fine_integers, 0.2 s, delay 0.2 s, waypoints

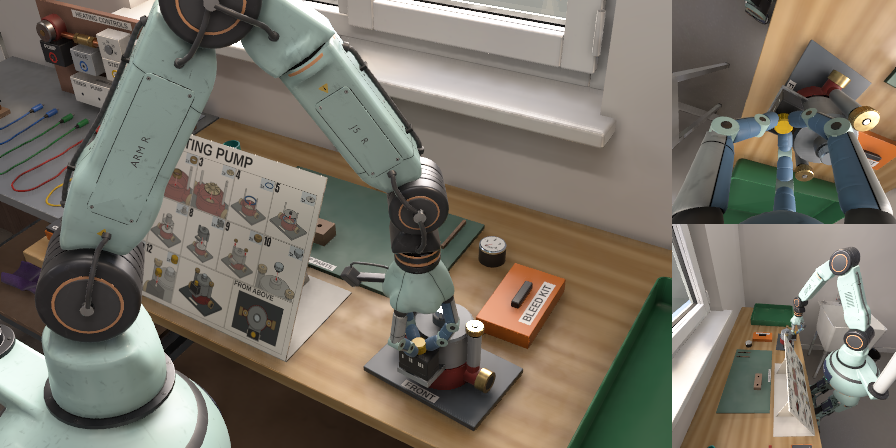R 262 -282 118, 0 0 -100, 100 -8 1, 14, tips 0 -15 144, 13 7 144, -12 9 144. Base. Camera -443 -704 936, 63 50 -59, 57 -82 -7
26233,-28206,11793,23096,21228,38,1396,0,-1541,14408,1290,655,14424,-1233,865,14434,0,0,0

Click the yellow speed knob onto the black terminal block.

26228,-28227,11895,22944,21441,80,3836,0,1890,11967,-2709,-1612,10378,2743,-1572,10401,27,30,5
